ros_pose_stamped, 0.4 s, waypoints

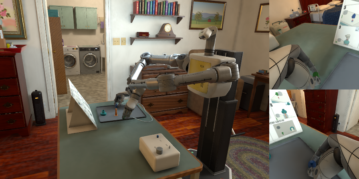R 623 -396 25, 50 32 -81, 55 -84 1, 7, tips 16 33 134, 17 64 135, 7 48 68, -11 46 60. L 647 -125 46, 32 -20 -93, -52 -85 0, 2, tips 16 -37 134, 17 -62 135, 7 -48 68, -11 -47 61. Base. Camera 1033 1076 658, -34 -89 -31, -93 36 2
right_pose: {position: {x: 0.6233, y: -0.3957, z: 0.0249}, orientation: {x: -0.911, y: -0.273, z: -0.298, w: 0.085}}
right_gripper: {position: 0.0068}
right_thumb: {thumb_x: 0.0158, thumb_y: 0.0334, thumb_z: 0.1337}
right_index: {index_x: 0.0171, index_y: 0.0643, index_z: 0.1351}
right_middle: {middle_x: 0.0072, middle_y: 0.0484, middle_z: 0.0678}
right_ring: {ring_x: -0.0111, ring_y: 0.0463, ring_z: 0.0603}
left_pose: {position: {x: 0.6465, y: -0.1255, z: 0.0461}, orientation: {x: 0.944, y: -0.267, z: 0.186, w: 0.054}}
left_gripper: {position: 0.0020}
left_thumb: {thumb_x: 0.0164, thumb_y: -0.0369, thumb_z: 0.1335}
left_index: {index_x: 0.0174, index_y: -0.0617, index_z: 0.1351}
left_middle: {middle_x: 0.0071, middle_y: -0.0484, middle_z: 0.0682}
left_ring: {ring_x: -0.0110, ring_y: -0.0466, ring_z: 0.0605}
base: {forward: 0.0000, left: 0.0000, turn_left: 0.000}

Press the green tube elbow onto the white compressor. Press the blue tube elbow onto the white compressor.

right_pose: {position: {x: 0.6232, y: -0.3960, z: 0.0248}, orientation: {x: -0.911, y: -0.273, z: -0.298, w: 0.084}}
right_gripper: {position: 0.0000}
right_thumb: {thumb_x: 0.0208, thumb_y: 0.0714, thumb_z: 0.1167}
right_index: {index_x: 0.0236, index_y: 0.0298, index_z: 0.1168}
right_middle: {middle_x: 0.0071, middle_y: 0.0482, middle_z: 0.0677}
right_ring: {ring_x: -0.0110, ring_y: 0.0460, ring_z: 0.0601}
left_pose: {position: {x: 0.6466, y: -0.1135, z: 0.0503}, orientation: {x: 0.945, y: -0.266, z: 0.184, w: 0.053}}
left_gripper: {position: 0.0000}
left_thumb: {thumb_x: 0.0210, thumb_y: -0.0732, thumb_z: 0.1153}
left_index: {index_x: 0.0246, index_y: -0.0266, index_z: 0.1151}
left_middle: {middle_x: 0.0070, middle_y: -0.0484, middle_z: 0.0680}
left_ring: {ring_x: -0.0110, ring_y: -0.0467, ring_z: 0.0606}
